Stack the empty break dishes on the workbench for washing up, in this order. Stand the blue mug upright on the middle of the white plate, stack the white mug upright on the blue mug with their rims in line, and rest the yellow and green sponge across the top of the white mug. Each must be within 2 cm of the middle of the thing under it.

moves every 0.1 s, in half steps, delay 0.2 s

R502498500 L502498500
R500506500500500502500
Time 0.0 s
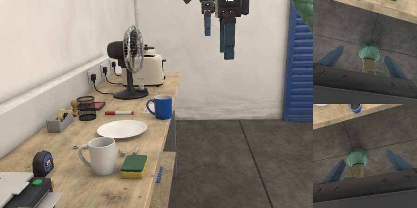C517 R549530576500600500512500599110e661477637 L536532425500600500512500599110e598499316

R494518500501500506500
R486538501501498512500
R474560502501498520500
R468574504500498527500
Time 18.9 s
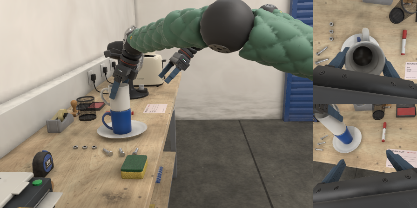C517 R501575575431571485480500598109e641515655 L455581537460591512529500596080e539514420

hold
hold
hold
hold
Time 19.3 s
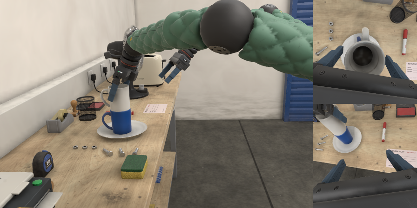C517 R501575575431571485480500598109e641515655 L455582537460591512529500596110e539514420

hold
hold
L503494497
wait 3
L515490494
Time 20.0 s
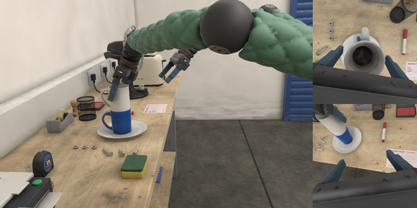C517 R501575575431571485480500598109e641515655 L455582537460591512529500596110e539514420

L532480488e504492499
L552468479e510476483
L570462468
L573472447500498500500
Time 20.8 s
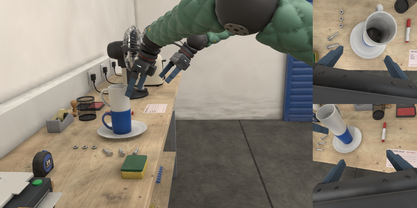C517 R501575575431571485480500598109e641515655 L473576526459591512528500596110e544503403

L515544395499492494500e503524427
L517544393499492496500e506526424
L517542395499492496500e509526428
L517542395499492496500e511526429
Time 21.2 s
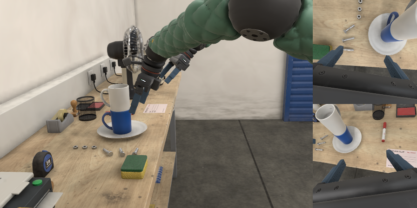C517 R501576575431571485480500598109e641515655 L477586501462592509523500597110e547505384

L517542393499492496500e513528429
L515542395499494496500e516530430
L514542398499494496500e516532432
L515540402499494496500e517532436
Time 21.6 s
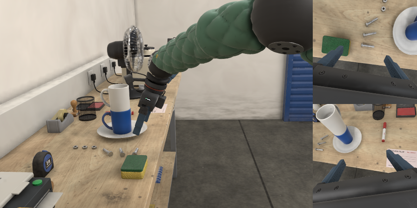C517 R501575575431571485480500598109e641515655 L480595479463593507517500598110e551508366

L514534414e516528447
L510526434500498498500
L508514457500498498500
L505506478
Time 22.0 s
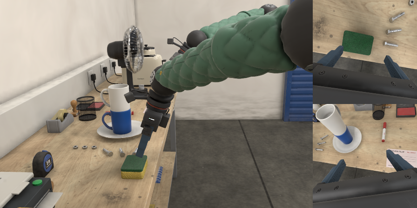C517 R501575575431571485480500598109e641516655 L483603461465594505515500599110e557513350

hold
hold
hold
L491500498
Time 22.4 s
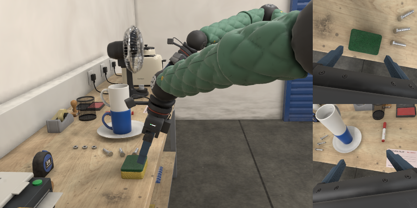C517 R501575575431571485480500598109e641516655 L484606456466594505514500599110e559515346

L479506499500498500500
L471518499
L471528499
L477536499e476522527
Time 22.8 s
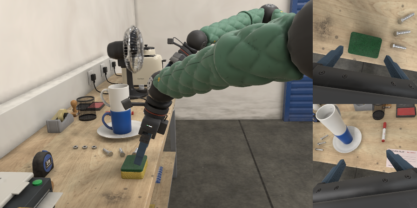C517 R501575575431571485480500598109e641516655 L481606456466594505513500599110e558516347

L487538499
L493532498
L495524497
L500512498
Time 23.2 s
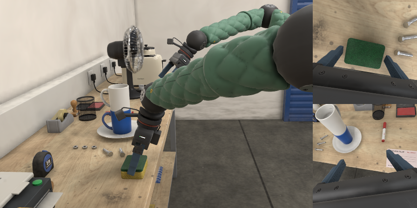C517 R501576575431571485480500598109e641516655 L476615456466594504513500599110e554519350

hold
hold
hold
L502498500500498500472
hold
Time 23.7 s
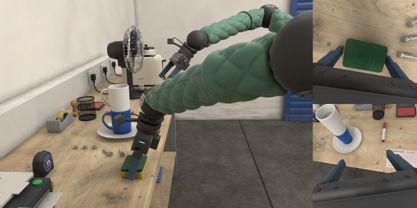C517 R501575575431571485480500598109e641516655 L475618456466594504513500599110e553521350

L501498498500500500500
hold
hold
hold
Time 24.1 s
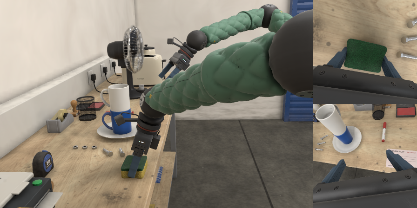C517 R501575575431571485480500598109e641516655 L475618456466594504512500599084e553521350

L501490498
L501476498
L502454500e500484510
L501430504e505474511
L499410511e504470516
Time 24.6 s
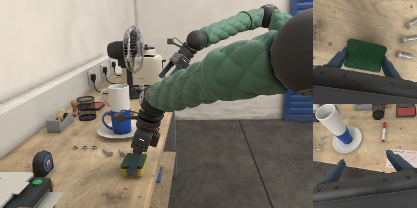C517 R501575575431571485480500598109e641516655 L475615456466594504512500599083e554521350

L497400519e501468522
L495398530e496466534
L490400542e491468546
L488410552e483472558
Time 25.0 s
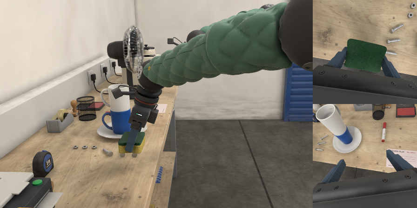C517 R501575575431571485480500598109e642516655 L475599459466594504512500599083e556513351

L486418567e479476571
L483428580e472480585
L480442587e467486593
L479454592e467492599
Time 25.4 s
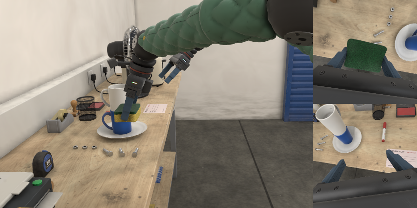C517 R501576575431571485480500598109e641516655 L471578473466594504512500599083e555505361

L479464598e464500606
L479474598e465508608
L477478598e468510611
L477482600e471516614
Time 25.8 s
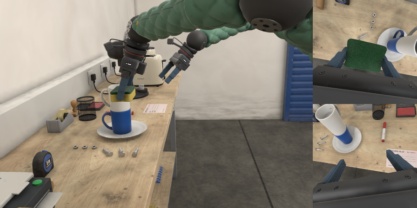C517 R501576575431571485480500598109e641516655 L467570491466594504512500599083e550501380

L479484600e474520618
L480484596e478524612
L481482589500502502500e482526610
L486486567e487524590
